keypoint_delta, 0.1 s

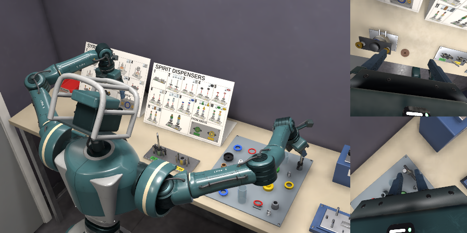R 418 1181 1213, 43 87 24, 50 -1 -86, 32. L -361 1054 1522, 0 100 0, 85 0 -53, 110. Base. Camera 2175, -5 62 78, 100 7 0

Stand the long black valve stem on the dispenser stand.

R507514505500500500500500500 L500500500
